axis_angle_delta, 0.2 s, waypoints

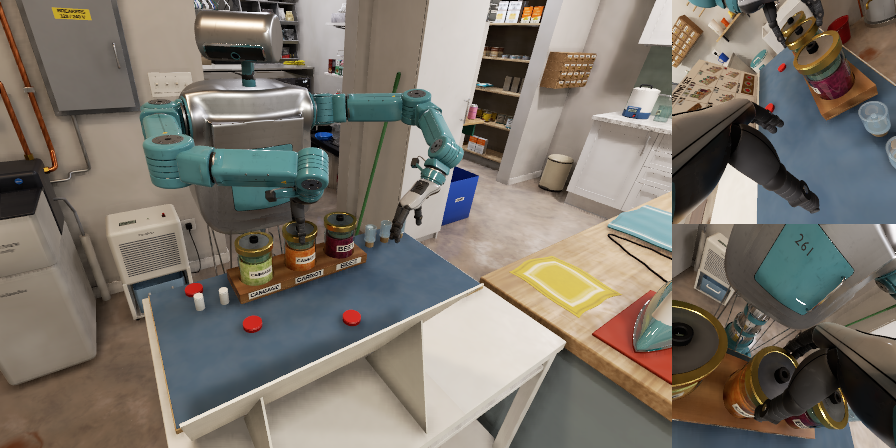R 404 -11 1044, 0 1 -100, -95 31 1, 81, tips 16 0 125, 21 96 125, 4 96 125. L 502 261 1025, 0 -1 -100, -27 96 -1, 96, tips 15 13 123, 21 -106 124, 4 -107 125. Base. Camera 1086 -331 1480, -74 46 -49, 51 86 4

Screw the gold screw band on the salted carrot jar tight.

right position: 0.0 0.0 -0.9; rotation: -0.64 0.76 0.10 0.1; gripper: 6.6; thumb: 0.2 4.3 -0.5; index: -0.1 -3.1 -0.1; middle: 0.0 -1.6 -0.1
left position: 0.1 0.0 -0.1; thumb: 0.0 0.0 0.0; index: 0.0 0.0 0.0; middle: 0.1 -0.1 0.0
base: 0.0 0.0 0.0
